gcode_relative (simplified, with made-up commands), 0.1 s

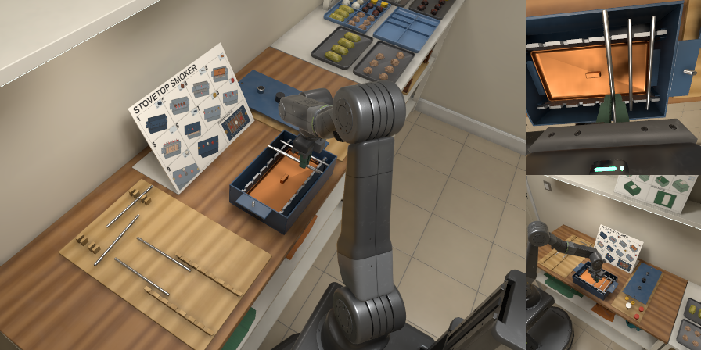R 403 -359 108, 0 0 -100, -2 -100 0, 7. Base. Camera 95 477 1036, 31 -58 -75, -84 -54 7

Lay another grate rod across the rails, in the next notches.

G91 G1 X0.4 Y0.6 Z-5.9 A0.0 B0.0 C0.0 S0.0
